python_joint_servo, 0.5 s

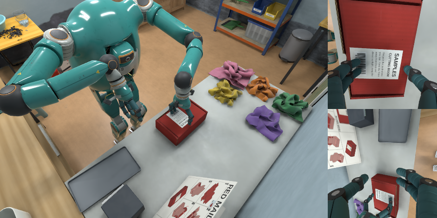R joints 87 72 -64 138 67 -88 -92, 427 -182 990, 47 -2 -88, -88 3 -47, 59, tips 0 -39 146, 12 37 146, -12 38 146. L joints 84 30 -63 81 -109 91 63, 521 25 871, 8 -1 -100, 100 -4 8, 92, tips 0 55 145, 12 -54 146, -12 -54 146. Torso joints 465. Base. Camera 823 -436 1633, -41 45 -79, 72 69 2
right.servo_j([1.510, 1.251, -1.117, 2.403, 1.165, -1.531, -1.601])
right.gripper.move(0.059)
right.move_thumb(0.000, -0.039, 0.146)
right.move_index(0.012, 0.037, 0.146)
right.move_middle(-0.012, 0.038, 0.146)
left.servo_j([1.461, 0.520, -1.102, 1.417, -1.907, 1.583, 1.103])
left.gripper.move(0.092)
left.move_thumb(0.000, 0.055, 0.145)
left.move_index(0.012, -0.054, 0.146)
left.move_middle(-0.012, -0.054, 0.146)
torso.move(0.465)
base.move(0.000, 0.000, 0.000)

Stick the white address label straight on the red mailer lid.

right.servo_j([1.514, 1.251, -1.115, 2.403, 1.167, -1.533, -1.602])
right.gripper.move(0.060)
right.move_index(0.012, 0.038, 0.146)
left.servo_j([1.476, 0.673, -1.043, 1.577, -1.845, 1.648, 1.114])
left.move_index(0.012, -0.054, 0.147)
left.move_middle(-0.012, -0.054, 0.147)
